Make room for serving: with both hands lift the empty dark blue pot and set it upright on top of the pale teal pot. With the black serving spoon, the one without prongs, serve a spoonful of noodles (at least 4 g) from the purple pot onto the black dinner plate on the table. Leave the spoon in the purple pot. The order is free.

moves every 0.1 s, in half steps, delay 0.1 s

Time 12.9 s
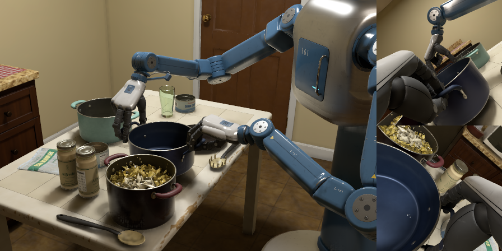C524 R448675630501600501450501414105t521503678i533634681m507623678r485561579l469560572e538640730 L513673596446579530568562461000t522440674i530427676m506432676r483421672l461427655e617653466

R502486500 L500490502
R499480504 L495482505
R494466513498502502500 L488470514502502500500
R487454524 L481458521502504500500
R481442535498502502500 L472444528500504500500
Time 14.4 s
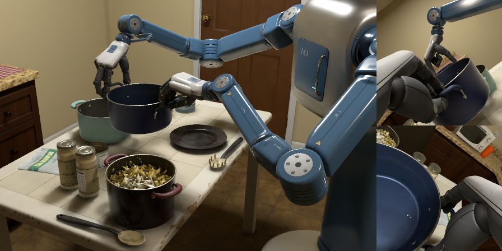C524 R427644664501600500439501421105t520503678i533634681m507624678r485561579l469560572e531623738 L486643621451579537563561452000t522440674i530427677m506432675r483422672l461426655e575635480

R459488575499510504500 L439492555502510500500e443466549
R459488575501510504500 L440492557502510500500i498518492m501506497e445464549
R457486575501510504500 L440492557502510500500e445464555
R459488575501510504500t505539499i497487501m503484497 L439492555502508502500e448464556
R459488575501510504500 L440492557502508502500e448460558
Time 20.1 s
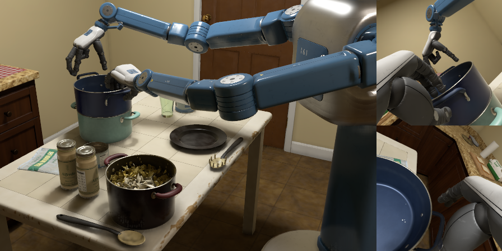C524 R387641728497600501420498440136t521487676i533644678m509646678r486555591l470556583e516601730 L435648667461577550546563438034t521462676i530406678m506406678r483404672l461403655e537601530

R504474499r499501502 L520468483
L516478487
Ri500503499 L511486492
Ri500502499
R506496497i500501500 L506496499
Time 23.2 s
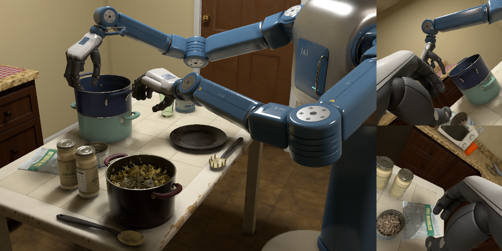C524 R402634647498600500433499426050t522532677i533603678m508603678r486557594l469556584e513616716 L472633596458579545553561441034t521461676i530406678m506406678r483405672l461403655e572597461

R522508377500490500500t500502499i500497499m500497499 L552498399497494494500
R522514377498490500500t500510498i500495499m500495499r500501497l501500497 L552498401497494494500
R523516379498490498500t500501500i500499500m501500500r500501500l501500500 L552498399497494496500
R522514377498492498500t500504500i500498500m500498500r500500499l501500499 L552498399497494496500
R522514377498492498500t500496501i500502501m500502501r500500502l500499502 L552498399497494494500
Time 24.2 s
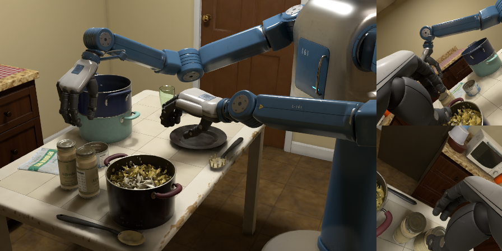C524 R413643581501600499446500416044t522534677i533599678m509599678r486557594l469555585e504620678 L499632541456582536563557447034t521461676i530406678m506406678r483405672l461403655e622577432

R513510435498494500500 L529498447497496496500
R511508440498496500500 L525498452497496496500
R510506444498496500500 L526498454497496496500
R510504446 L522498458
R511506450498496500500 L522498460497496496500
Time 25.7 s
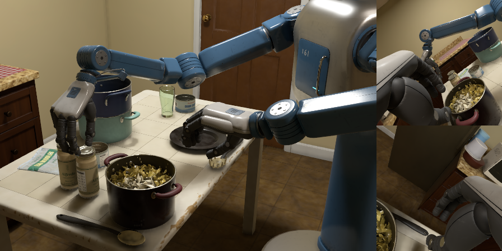C524 R420649545503600499454500411044t522534677i533599678m509599678r486557594l469555585e503617650 L514632511457585531569553451034t521461676i530406678m506406678r483405672l461403655e649554431

R505506479 L513496478498498498500e518518497
R507514477500498500500 L518496471498496498500e528522498
R507522479 L521498465e532528499
R507520477 L521496465500498498500e532530499
R507520477 L519496467498496498500e530528500
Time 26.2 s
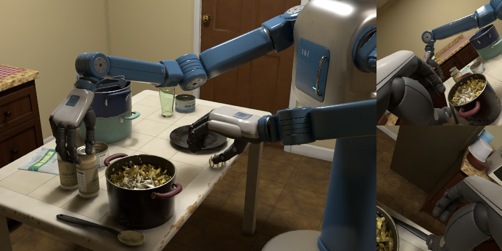C524 R421654538504600499455501410044t522534677i533599678m509599678r486557594l469555585e504617644 L517632503457585530570552452034t521461676i530406678m506406678r483405672l461403655e659559430

R507524479498498500500 L519496465498496498500e534528499
R507554477 L527496453498496498500e545538503
R508586473 L534496440498496498500e557552504
R508602473 L531496449500496498500e545548505
R507598477 L521496467e525524504
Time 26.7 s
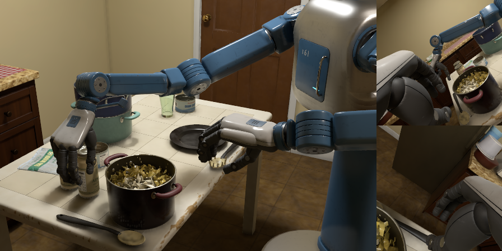C524 R422669530504600499457501410044t522534677i533599678m509599678r486557594l469555585e507620638 L524632490457586527573551454034t521461676i530406678m506406678r483405672l461403655e673571431

R506596487 L510496488
R503590493 L504494499498500498500
R502574500
R504560501 L503496506
R502540502
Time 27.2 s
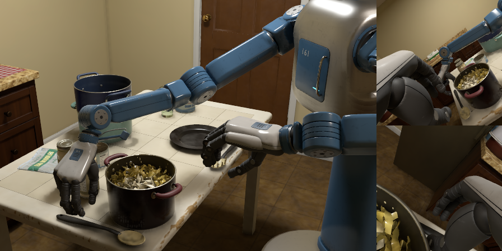C524 R423693527505600499457501410044t522534677i533599678m509599678r486557594l469555585e512626630 L525632486458587527573550454034t521461676i530406678m506406678r483405672l461403655e678575432

R502522502
R503508504
R503500504500500502500
R503496504
hold
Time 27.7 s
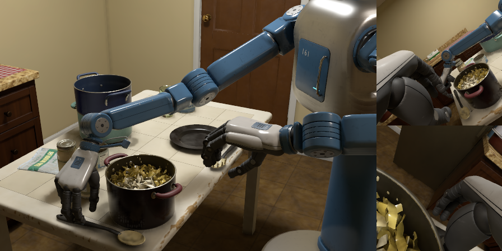C524 R423699527503600499457500410044t522534677i533599678m509599678r486557594l469555585e514627628 L525632486458587527573550454034t521461676i530406678m506406678r483405672l461403655e677575432

hold
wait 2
L503494508
hold
hold
L503496504
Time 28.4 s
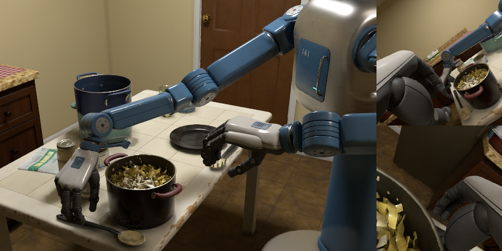C524 R423699527503600499456500410044t522534677i533599678m509599678r486557594l469555585e514627628 L525631487458587527573550454034t521461676i530406678m506406678r483405672l461403655e677575432

hold
R503498504t500503500i500498500m500497500
R500502502t500502500i501500500m500499500
R500506500t500510498i500496499m500495498r500500498l501501498
R500506500t500501500i500498500m500498500r501500500l501500500
R498506502t500505499m500497499r500500499l501500499e497474480
R501506504t500496501i500502501m500501501r500500501l500500501e496476484
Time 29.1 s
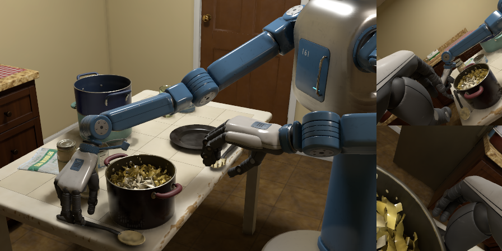C524 R422700526504600499457500410034t522541676i534596677m509595677r486557593l470556584e514626626 L525632487458587527573550454034t521461676i530406678m506406678r483405672l461403655e677575432

R501506506i500499500e498482484
R503508504t500497501i500499500e501484482
R503506504e499484482
R505506503e501484482
R503506504e503484479
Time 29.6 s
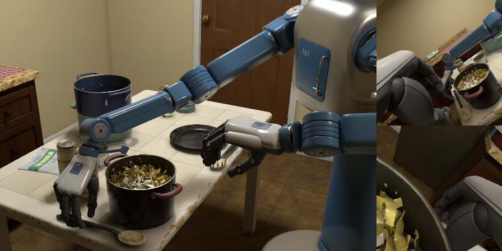C524 R422703526503600499457500410037t521537677i534596678m509596678r486557594l470556585e513624626 L525632487458587527573550454034t521461676i530406678m506406678r483405672l461403655e677575432

R505506503e503486477
R505508505e503486479
R505508503e505482477
R505506503e502484475
R505506503e504486475
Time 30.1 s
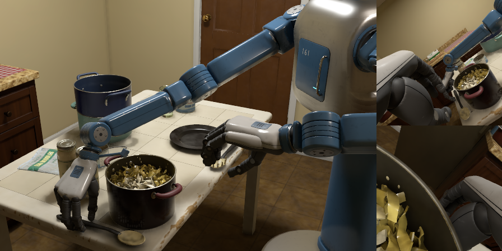C524 R422707526503600499457500410037t522537677i534596678m509596678r486557594l470556585e513622624 L525631487458587527573550454034t521461676i530406678m506406678r483405672l461403655e677575432

R505496505e503490481
Re504496487
hold
hold
hold
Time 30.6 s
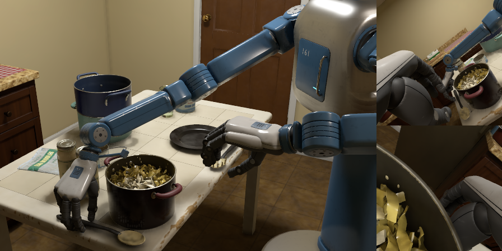C524 R422707526503600499457500410037t522537677i534596678m509596678r486557594l470556585e512621624 L525632487458587527573550454034t521461676i530406678m506406678r483405672l461403655e677575432

Rt499500500
Rt499502500m500499500
Rt500505500i500496500m500496500
Rt500506500m500495500
Rt500506500i500495500m500495500
Rt500505500i500495500m500495500
Rt500505500i500495500m500495500
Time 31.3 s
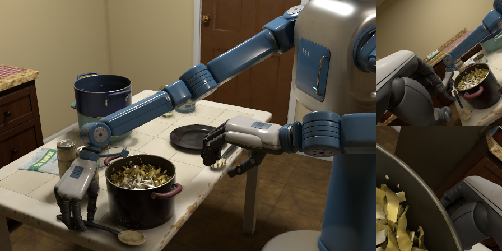C524 R422707526503600499457500410028t522542677i534591678m509591678r486557594l470556585e512622624 L525631487458587527573550454034t521461676i530406678m506406678r483405672l461403655e677575432

Rt500506500i500495500m500495500
Rt500503499i500495500m500499500
Rt500501499i500495500
Rt501513497i499496499m500494498r500500499l500500499
Rt502528491i498490496m500488495r500500496l501500496
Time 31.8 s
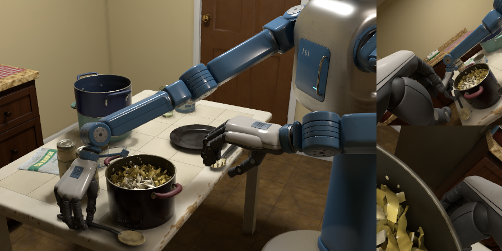C524 R422707526503600499457500410020t522545677i534585678m509587678r486557594l470556585e512621624 L525631487458587527573550454034t521461676i530406678m506406678r483405672l461403655e677575432

Rt504541484i497483493m499482492
Rt504542482i497481492m499480490r500500496l501501496
Rr500500496l501501496
Rt504540483r500500496
Rm498480491r500501496l500501497
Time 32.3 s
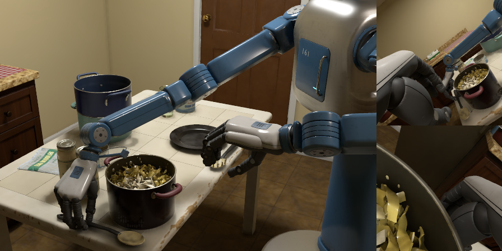C524 R422707526503600499457500410015t522548677i534584678m510586677r486557588l470556579e512622624 L525632487458587527573550454034t521461676i530406678m506406678r483405672l461403655e677575432

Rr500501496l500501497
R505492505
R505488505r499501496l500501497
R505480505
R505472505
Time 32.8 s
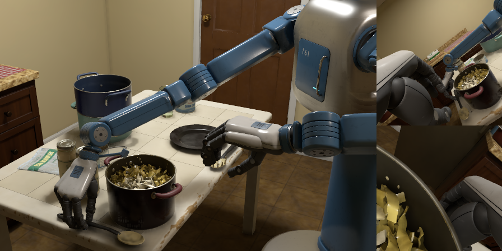C524 R422706526503600499457500410015t522548677i534584677m509586677r486558582l470558575e512622625 L525632487458587527573550454034t521461676i530406678m506406678r483405672l461403655e677575432

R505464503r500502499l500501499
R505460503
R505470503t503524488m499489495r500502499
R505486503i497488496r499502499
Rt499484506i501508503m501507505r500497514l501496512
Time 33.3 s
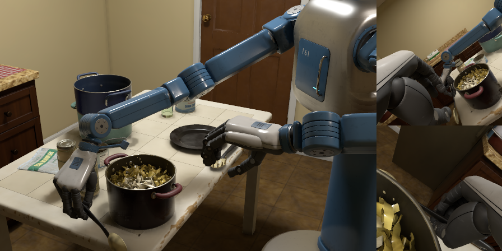C524 R422699526503600499456500410000t522566671i533577675m508574673r486560580l469559573e510622630 L525631487458587527573550454034t521461676i530406678m506406678r483405672l461403655e677575432

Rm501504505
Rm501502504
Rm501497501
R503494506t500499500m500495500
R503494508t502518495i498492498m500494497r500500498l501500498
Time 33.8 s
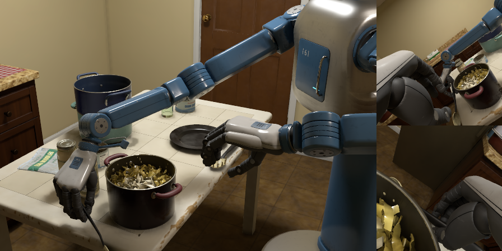C524 R422699526503600499456500410010t521550677i534585678m509577678r486557594l470555585e510622630 L525632487458587527573550454034t521461676i530406678m506406678r483405672l461403655e677575432

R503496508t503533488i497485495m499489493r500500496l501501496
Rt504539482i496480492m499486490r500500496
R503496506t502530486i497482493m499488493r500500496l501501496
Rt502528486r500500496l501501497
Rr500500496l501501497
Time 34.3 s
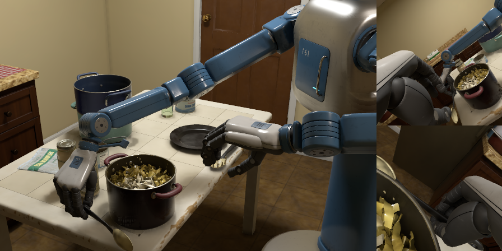C524 R422698527503600499456500410000t524565673i532578676m510571675r486557589l470556580e510622631 L525632487458587527573550454034t521461676i530406678m506406678r483405672l461403655e677575432

R503488504t502528486m497487493r500501496l500501497
R505478503t502528486r500501496l500500497
R505456503502502498500r500501496l500501497
R505436503501506494500i498484494m501493496r499501496l500501497
R507414505503508492500
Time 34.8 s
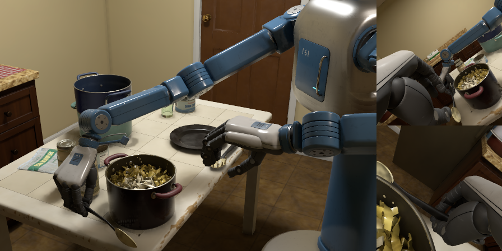C524 R422694527504600499456501410000t524568672i533580677m506565672r486558583l470558575e509621632 L525632487458587527573550454034t521461676i530406678m506406678r483405672l461403655e677575432

R511404506506510489500r499502498l500501498
R511396506508514487500t502526487i496483493m499493496
R509394509508516485500r500502499e481432483
R515402516510518482500
R519412521511520480500
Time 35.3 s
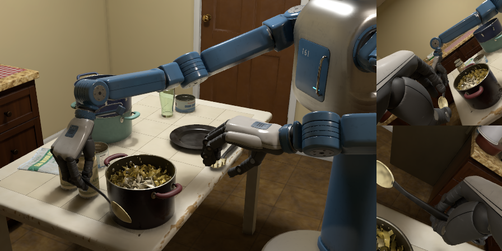C524 R424669528514599503446510416000t524569672i534580677m506563671r486560580l469559572e504611635 L525632487458587527573550454034t521461676i530406678m506406678r483405672l461403655e677575432

R528430528513522478500
R534446537513524476500t502525487
R537460545515524476500
R540468551515524476500
R544472550514526474500
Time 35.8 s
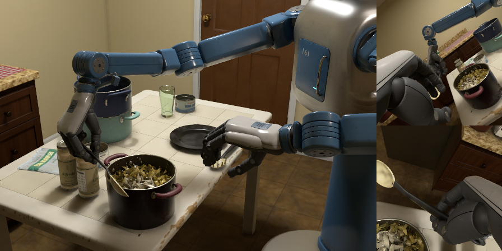C524 R432652537533594509433530432000t524569672i534580677m506563671r486561579l469559572e501603639 L525632487458587527573550454034t521461676i530406678m506406678r483405672l461403655e677575432

R544476552514526474500
R544476552514524474500
R542476554514524474500
R542474552514524474500e493480519
R542474552516524473500e491470524
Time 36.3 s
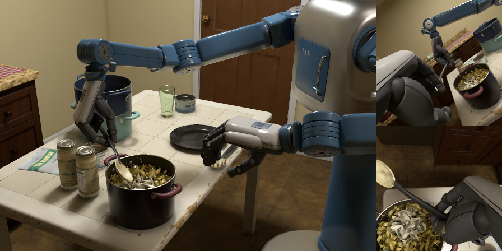C524 R445645550555583508428552454000t524569672i534580677m506563671r486561579l469559572e499604648 L525631487458587527573550454034t521461676i530406678m506406678r483405672l461403655e677575432

R542474554516526473500e493480521
R544478554514526474500e495492523
R544484552514524474500e494484531
R544488552514524474500e494474541
R542490554512524474500e493472546
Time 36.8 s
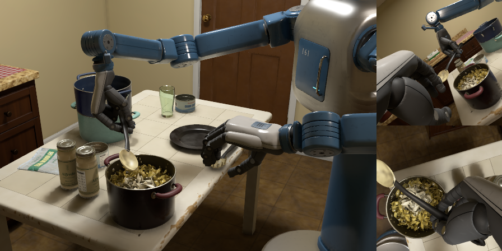C524 R457639564573568502433572480000t524569672i534580677m506563671r486561579l469559572e497600660 L525631487458587527573550454034t521461676i530406678m506406678r483405672l461403655e677575432

R542490554512524474500e495472547
R544494554512524474500e497472551
R544494554512524474500e497470549
R544496554514524474500e502468552
R544496554515526476500e502466552
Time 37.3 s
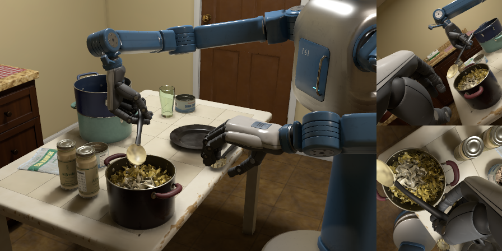C524 R470636577585551490449586504000t524569672i534580677m506563671r486561579l469559572e496593677 L525631487458587527573550454034t521461676i530406678m506406678r483405672l461403655e677575432

R544494554513526476500e504470554
R545494556513524476500e510486557
R547496556513524476500e512506551
R546494554513524476500e516510554
R542498548513522476500
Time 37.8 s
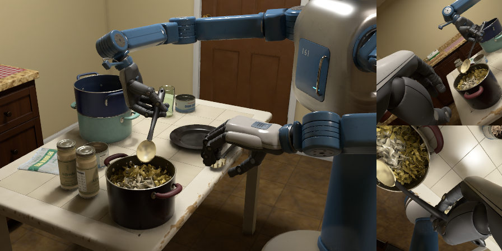C524 R483635590590535474472592526000t524569672i534580677m506563671r486561579l469559572e498588696 L525631487458587527573550454034t521461676i530406678m506406678r483405672l461403655e677575432

R537504543515520478500
R529510530517516479500
R519512517518510483500
R509514505514504488500
R504512497511500492500e490492473
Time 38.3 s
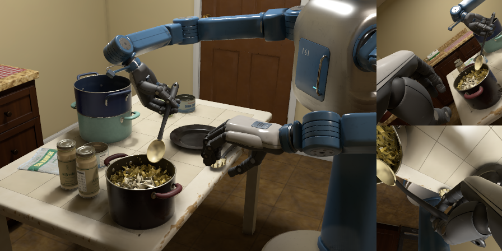C524 R491636599589524461495590543000t524569672i534580677m506562671r486561579l469559572e502590705 L525631487458587527573550454034t521461676i530406678m506406678r483405672l461403655e677575432

R502506498508498497500
hold
Rm501496498
hold
hold
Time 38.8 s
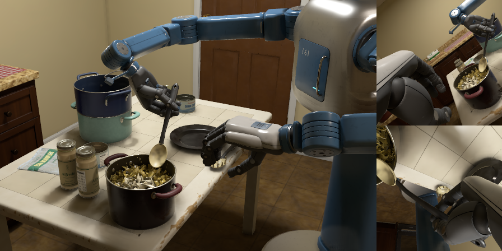C524 R491637598590523463498588548000t524569672i534580677m506562671r486561579l469559572e500589702 L525631487458587527573550454034t521461676i530406678m506406678r483405672l461403655e677575432

Rt502525487i496482493m500495497
R500500502
R500502502
hold
hold
